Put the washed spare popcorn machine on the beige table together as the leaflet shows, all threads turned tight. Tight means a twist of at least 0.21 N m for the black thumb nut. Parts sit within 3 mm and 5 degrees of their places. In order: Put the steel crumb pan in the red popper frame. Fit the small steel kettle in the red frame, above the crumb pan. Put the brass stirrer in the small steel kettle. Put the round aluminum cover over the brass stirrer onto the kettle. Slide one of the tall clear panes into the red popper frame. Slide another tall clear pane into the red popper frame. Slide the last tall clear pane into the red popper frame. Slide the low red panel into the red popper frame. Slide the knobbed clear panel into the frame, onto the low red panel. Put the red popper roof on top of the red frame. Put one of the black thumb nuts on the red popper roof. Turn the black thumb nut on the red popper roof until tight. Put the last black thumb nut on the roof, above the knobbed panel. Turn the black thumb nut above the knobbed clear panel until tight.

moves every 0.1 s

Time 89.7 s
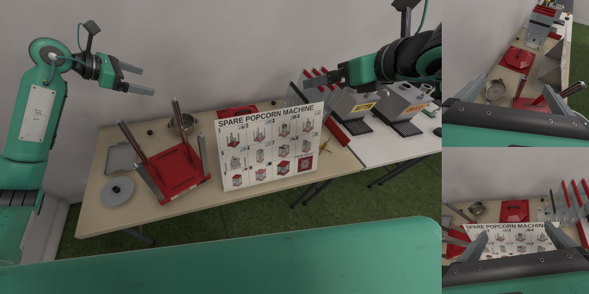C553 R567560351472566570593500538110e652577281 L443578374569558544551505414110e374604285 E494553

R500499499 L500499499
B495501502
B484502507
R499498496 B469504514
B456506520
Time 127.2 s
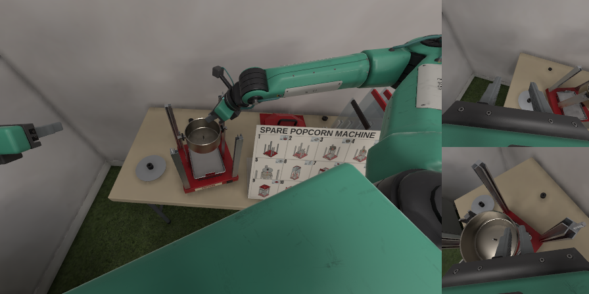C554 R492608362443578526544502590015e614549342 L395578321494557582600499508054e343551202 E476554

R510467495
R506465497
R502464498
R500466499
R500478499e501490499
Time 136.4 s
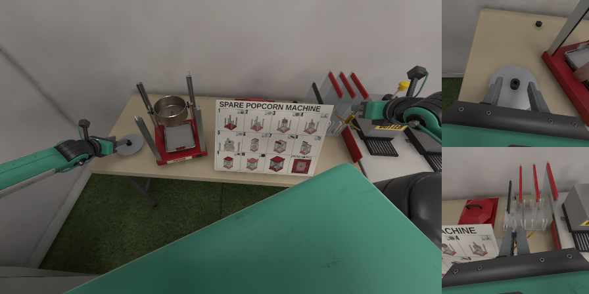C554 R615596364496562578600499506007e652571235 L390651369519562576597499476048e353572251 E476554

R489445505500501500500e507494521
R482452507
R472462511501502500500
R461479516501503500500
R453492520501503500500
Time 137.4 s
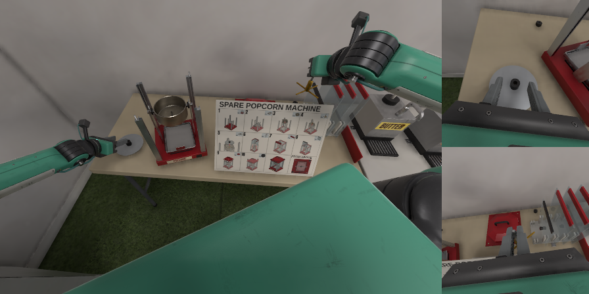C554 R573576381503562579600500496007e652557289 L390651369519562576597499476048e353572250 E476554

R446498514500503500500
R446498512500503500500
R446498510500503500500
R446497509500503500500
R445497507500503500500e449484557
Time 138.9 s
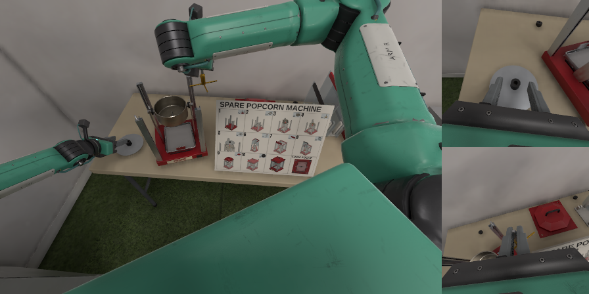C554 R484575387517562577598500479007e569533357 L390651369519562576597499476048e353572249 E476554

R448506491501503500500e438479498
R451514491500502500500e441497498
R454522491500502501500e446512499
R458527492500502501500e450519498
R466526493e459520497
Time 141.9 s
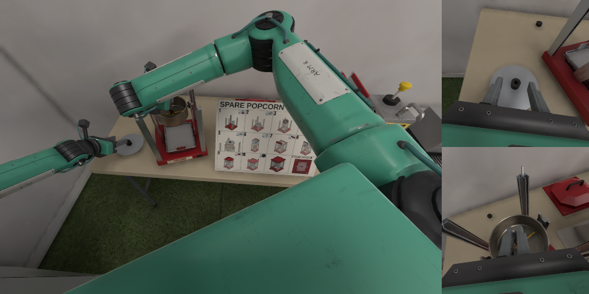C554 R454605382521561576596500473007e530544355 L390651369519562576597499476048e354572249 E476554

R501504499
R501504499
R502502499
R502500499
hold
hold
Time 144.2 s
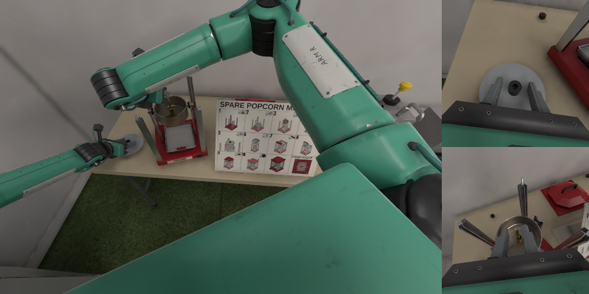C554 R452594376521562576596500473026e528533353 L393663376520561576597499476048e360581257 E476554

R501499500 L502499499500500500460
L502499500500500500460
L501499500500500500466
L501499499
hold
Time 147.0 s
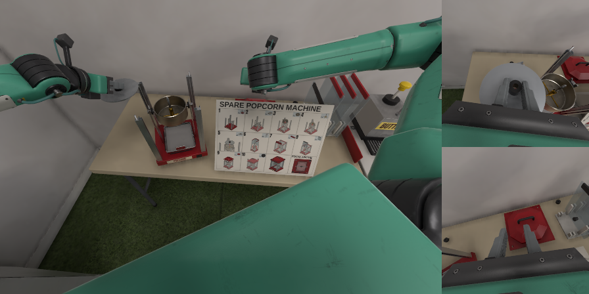C554 R538593394513562578598501483032e616535338 L417587378520562576597499475023e356537257 E476554

R555501511e548521461 L555499503
R555501510500499500500e543521459 L555501503
R554501510501498499500e540523457 L553504502
R554500510 L551507502501501500500
R554501510500498500500 L544510501
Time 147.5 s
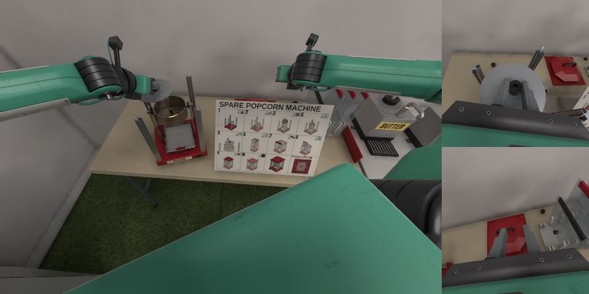C554 R567595400511562578599500486032e640548315 L446590380521562576597500474023e367539273 E476554

R553501510 L533509501
R553499510501499500500 L519505500
R553500510501498500500 L508501499
R553500510e512520467
R554500509500498500500e508518472
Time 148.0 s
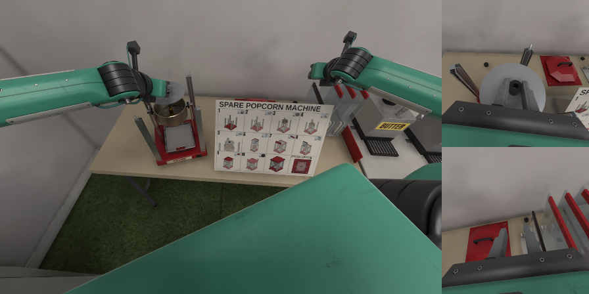C554 R596596407508562578599501489032e650561293 L453593380521562576597500474023e372542279 E476554

R553500510e506514477
R552501510501499499500e504510482
R547500509501499499500e503507486
R538499506500499500500e502504490
R522498503500499500500
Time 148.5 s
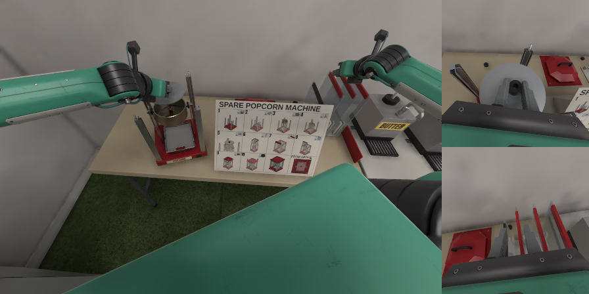C554 R621597412506562578600501492032e653567283 L453593380521562576597500474023e372543279 E476554

hold
hold
R499499498
hold
hold
R498498498
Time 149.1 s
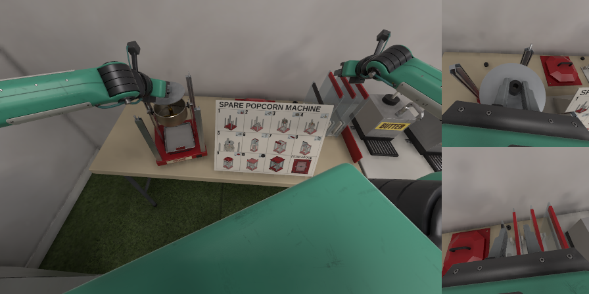C554 R622597412506562579600501492032e653567282 L453593380521562576597500474023e372543279 E476554

R497498498 L498499498
hold
R499499498
hold
hold
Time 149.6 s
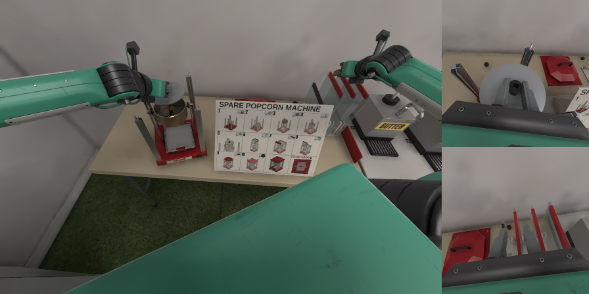C554 R621597411506562579600501492032e653567282 L453593380521562576597499474023e371543279 E476554

hold
L499501499
L498504499
L498505498499500500500
L499504498e501499501
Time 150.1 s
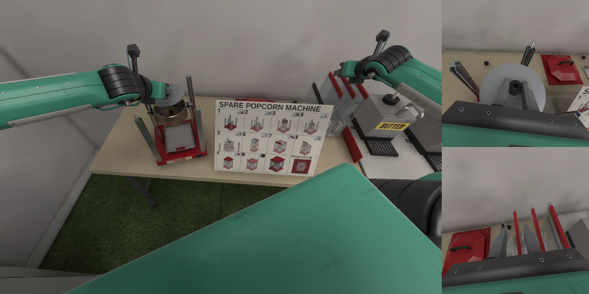C554 R621597411506562579600501492032e653567282 L452595380521562576597499474023e371544279 E476554

L500503498e502500502
L500504498e502502502
L499505498
L499504499
L499504499
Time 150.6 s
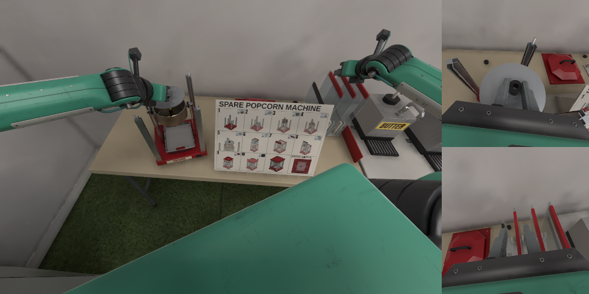C554 R621597411506562579600501492032e653567282 L452597380521562575597499474023e372544279 E476554

L500504498
L500504498
L500504498
L499505499
L499504499
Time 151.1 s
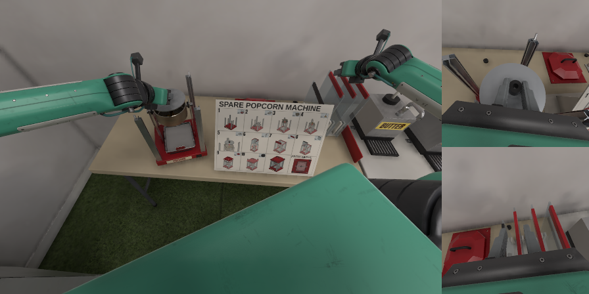C554 R621597411506562579600501492032e653567282 L452600380521562575597499474023e372546280 E476554

L499504499
L500504498
L500504498
L500504499
L499504499
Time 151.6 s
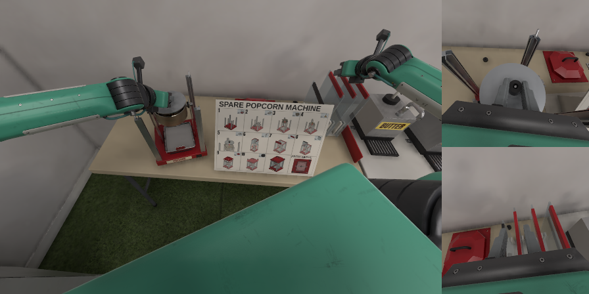C554 R621597411506562579600501492032e653567282 L452603380521562575597499474023e372549280 E476554

L499504498
L499504498
L500504499
L500504499e503502503
L499504499e502501502
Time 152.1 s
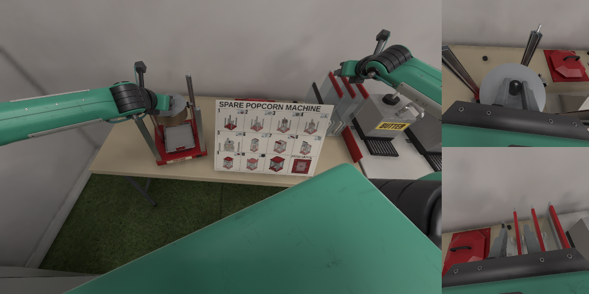C554 R621597411506562579600501492032e653567282 L453606380521562575597499474023e372551280 E476554

L499504499e502503502
L499504498e501504501
Le501502501
hold
hold
L499499499500500500500
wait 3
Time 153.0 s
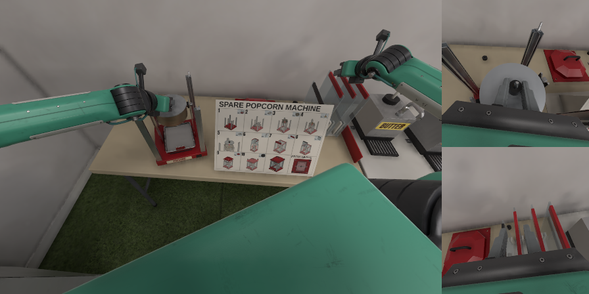C554 R621597411506562579600501492032e653567282 L452607380521562576597499474022e372552280 E476554

L500499499500500500517
hold
L500499498
hold
hold
hold
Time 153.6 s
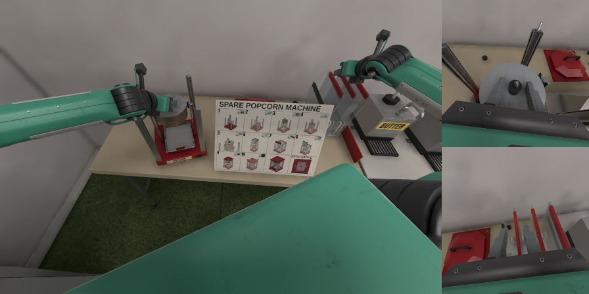C554 R621597411506562579600501492032e653567282 L452607380521562576597499474039e372552280 E476554

R500506506 L499489497
R501513513 L498479494
R501516513500501500500 L496473487e493482492
R501516509 L495474481e490481488
R500514504 L496483485
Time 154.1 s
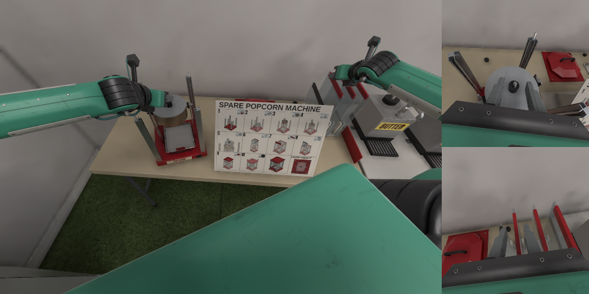C554 R621604416506562578600501492032e652564287 L451599376521562576597499474039e369545276 E476554

R500512501 L499494493
R499509500
R500506500
R500501499
L499499498
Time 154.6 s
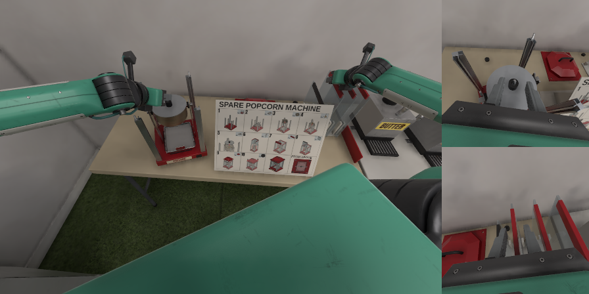C554 R622609418506562578600501492032e651563288 L451596374521562575597499474039e368544275 E476554

R499498498500500500468
hold
hold
hold
hold
hold
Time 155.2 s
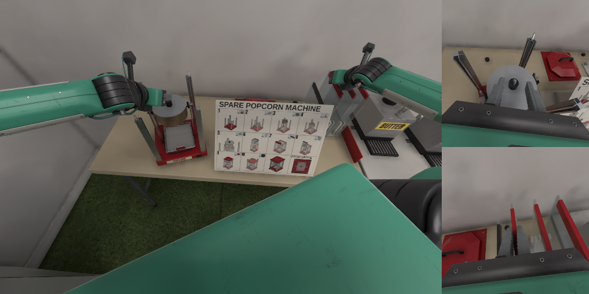C554 R622609418506562578600501492007e652563289 L451596374521562576597499474039e368544276 E476554

R500485499 L489492489
R500472499 L477486480
R499463498 L468481472e476488467
R498463497 L465481468501501500500e475485461
R499464498 L464481468e476487458
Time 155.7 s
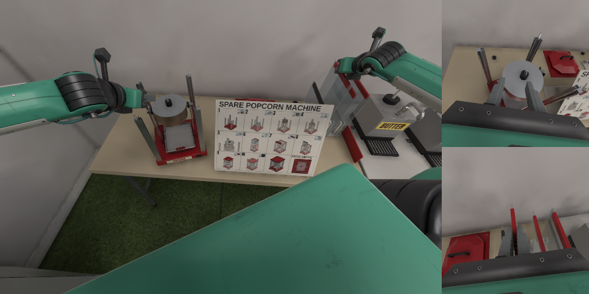C554 R622596418506562578600501492008e652563288 L439589364521561576596499474039e358539262 E476554

R499464500 L463483469501501500500e477490455
R499463500 L463489469
R499462499 L461496467
R499461499 L460502466501501500500
R499460499 L460506466e485505448
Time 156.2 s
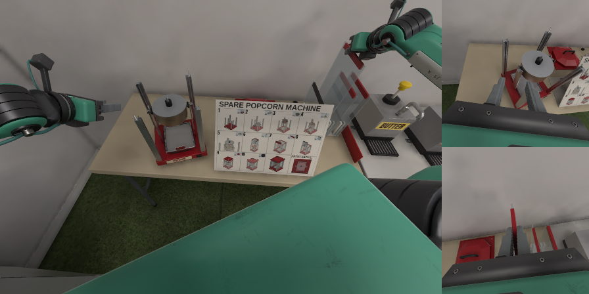C554 R622579418506562578600501492008e651562290 L421585349522561576596499473039e346539235 E476554

R499459499 L461509466500501499500
R498459498 L462510467500501499500
R489462498501497500500 L462510467501501500500
R475467498501493500500 L462510467e497510448
R459476497500488500500 L461510467501501500500e501509450
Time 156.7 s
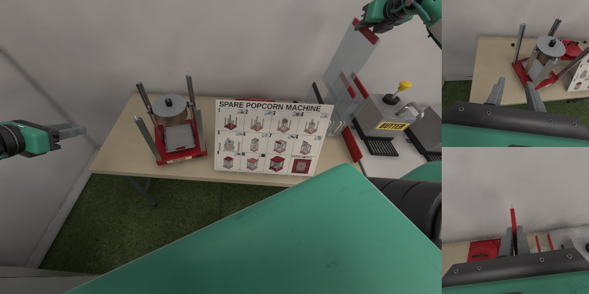C554 R617558418502562579600501497008e650558296 L399591330524559577596499471039e343544206 E476554

R447484496500485500500 L461510467
R443487495500484500500 L461511467500501500500
R441487495500483500500 L463510468
R442487495500483500500 L468508471501501500500
R442487495501483500500 L474506476
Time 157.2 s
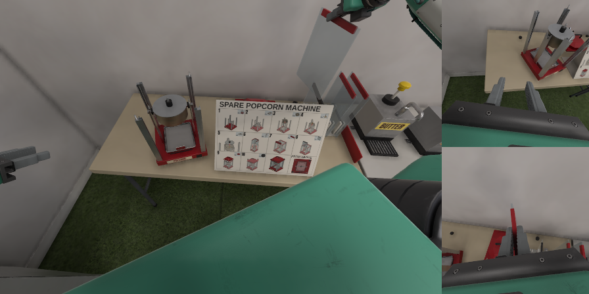C554 R587551417479562576597501526008e646552304 L379596313526558577595499469039e346552181 E476554

R442487494501483500500 L484504486
R443487494500483500500e487481521 Le501502497
R443487495500483500500
R444486495500483500500
R444488493500483500500
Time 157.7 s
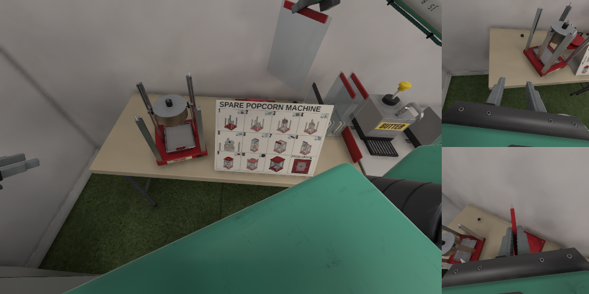C554 R556544414456562565584501555008e639543315 L375597310526558577595499469039e348553176 E476554

R443487493500483500500
R443487493500484500500e477478524
R443487493501483500500e474476524
R444486493501483500500e472480525
R445486493500484500500e469483526
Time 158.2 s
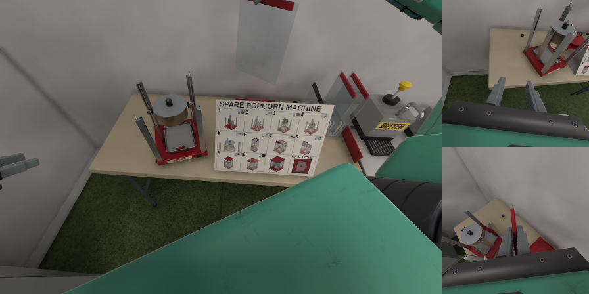C554 R528539412439561551565501576008e627532328 L375597310526558577595499469039e348553176 E476554

R445487493500484500500e466484526
R445487493501483500500e464487526
R445487492501483500500e461488526
R446488492500484500500e459488524
R445490492500483500500
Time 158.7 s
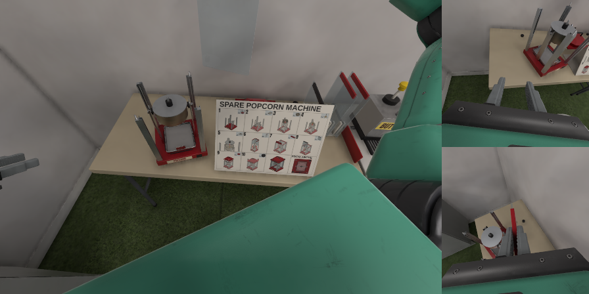C554 R494532408426562527535501594008e607525341 L376597310526558577595499469039e348553176 E476554

R445492492500483500500
R446494493500484500500
R446495493500483500500
R446496492501483501500
R445496492500483501500
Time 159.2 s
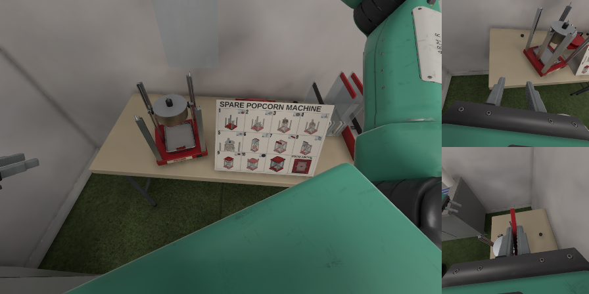C554 R464529405421562502504500600008e580524353 L376597310526558577595499469039e348553176 E476554

R446496492500484500500e435499510
R449496492500485500500e433498506
R458499493501487500500e442502502
R470504495501490501500e456505500
R485512497500495501500
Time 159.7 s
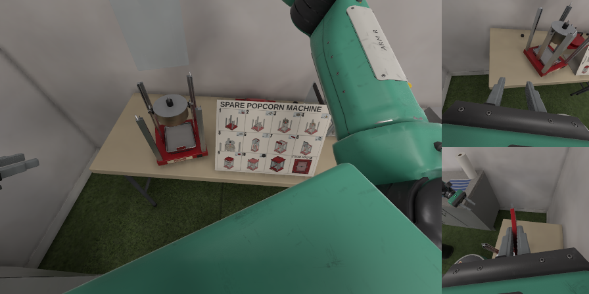C554 R439529402423562482477500597008e550524356 L376597310526558577595499469039e349553176 E476554

R497517499
R502513500500500500500
R503507499
hold
hold
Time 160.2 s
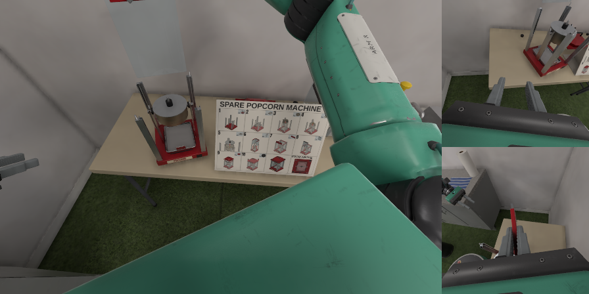C554 R438535402423561481476501597008e550528356 L376597310526558577595499469039e349553175 E476554

hold
hold
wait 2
L502499500
R504498500
L502499500
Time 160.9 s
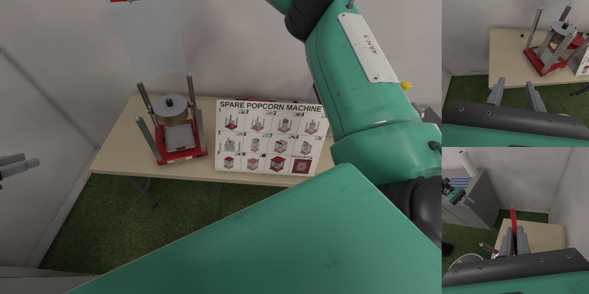C554 R438535402423561481476501597008e550527356 L376597310526558577595499469039e349553176 E476554

hold
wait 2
R502500499
R502503498
R502504498500499500500
R502504499
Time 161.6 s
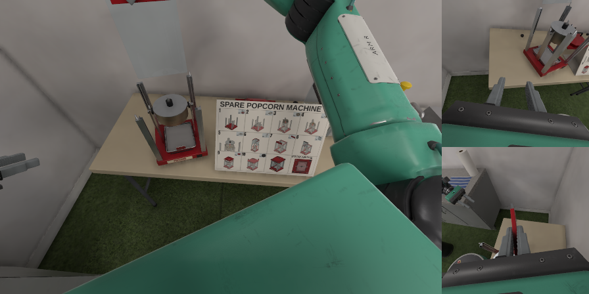C554 R438537402424561480475501597008e550528357 L376597310526558577595499469039e349553176 E476554

R502504499
R502505498
R502504498
R502504499
R502504499
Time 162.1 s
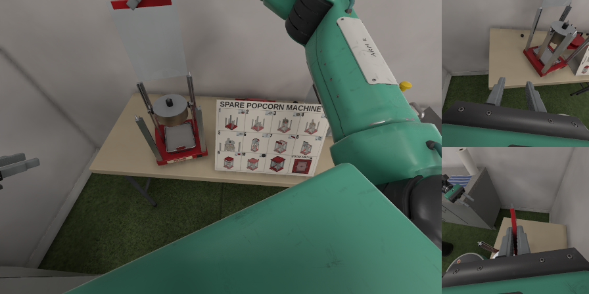C554 R438540402424561480475501597008e551530357 L376597310526558577595499469039e348553176 E476554

R502505499
R502504499
R502504499
R502502499
hold
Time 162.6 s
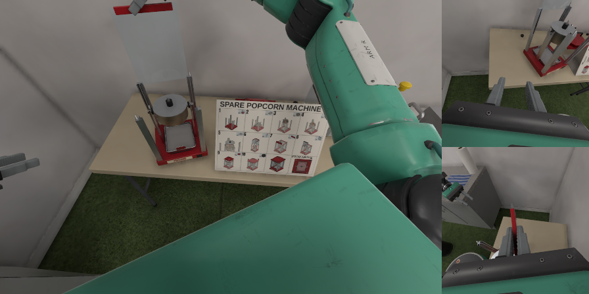C554 R438543402424561480475501597008e552531357 L376597310526558577595499469039e349553176 E476554

hold
R502516499
R502533499
R502542500 L502499500
R503540500
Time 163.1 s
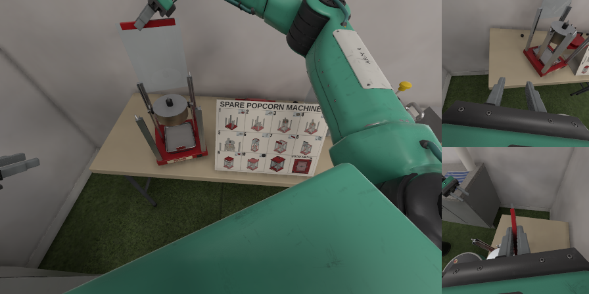C554 R438554402424561480475501597008e554538359 L376597310526558577595499469039e348553176 E476554

R502540499
R502540499e502519502
R502540499e500518502
R503540499
R502540499
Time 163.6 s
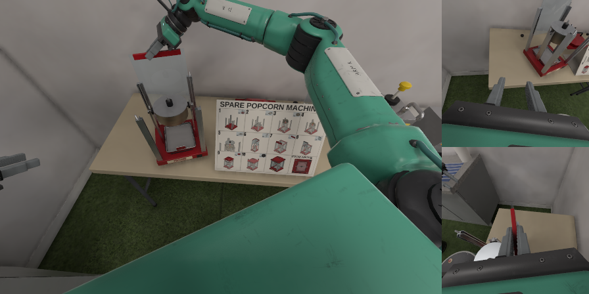C554 R438577402424561480475500597008e557549360 L376597310526558577595499469039e348553176 E476554

R502540500
R502540499
R502538499
R502529499
R502519499
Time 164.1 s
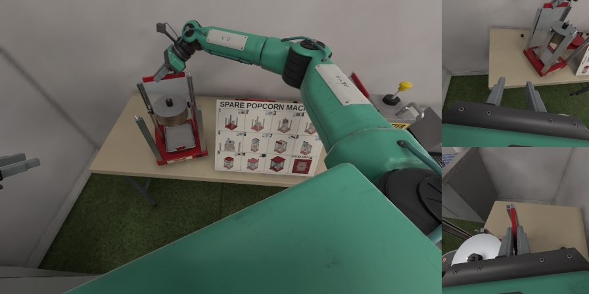C554 R438598402424561480475501597008e557560360 L376597310526558577595499469039e348553176 E476554

R502511499
R501506499
R501502499
hold
R502499500
hold
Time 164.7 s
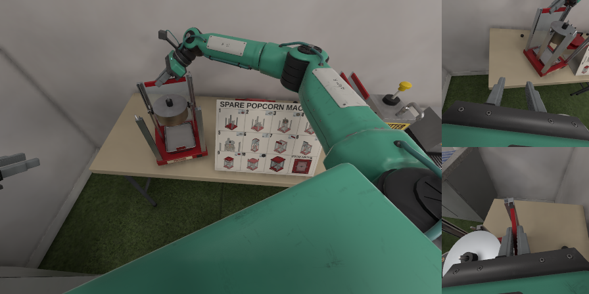C554 R438602402424562480475501597008e557562360 L376597310526558577595499469039e348553176 E476554

R502499499501500500516
hold
hold
hold
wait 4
R500499499
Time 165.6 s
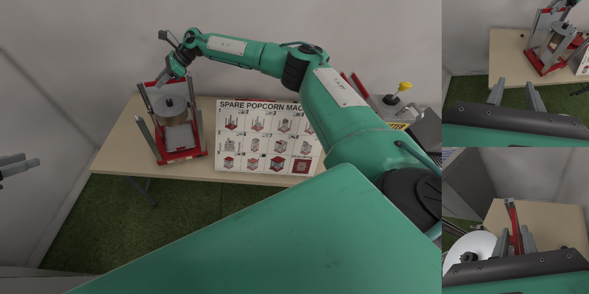C554 R438602402424562480475500597024e557562360 L376597310526558577595499469039e348553176 E476554

hold
hold
hold
R504489500
R507479501
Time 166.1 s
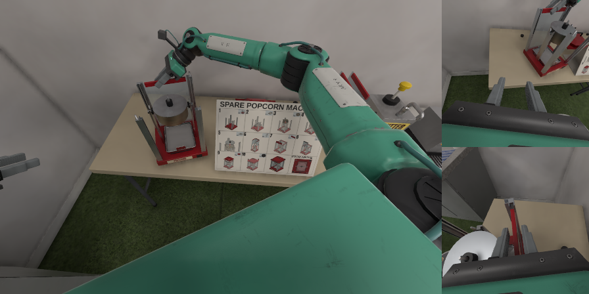C554 R438602402424562480475500597024e557561360 L376597310526558577595499469039e348553176 E476554

R515473503e510485500
R523474503500501500508
R531477503500505500500
R536482503500509500500
R544483503500513500500
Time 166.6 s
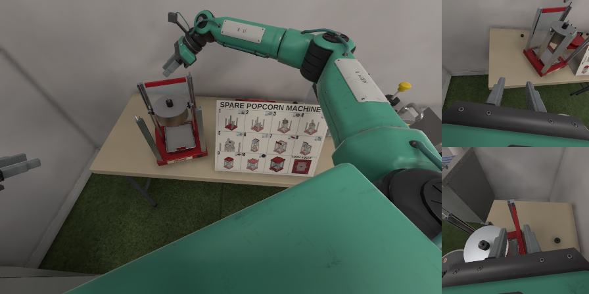C554 R451589404423562486482500598032e571554359 L376598310526558577595499469039e348553176 E476554

R551484502500515500500
R555490501500516500500
R556496501499516500500e553490481
R556502502499516500500e550489478
R556503502500516500500e547491476
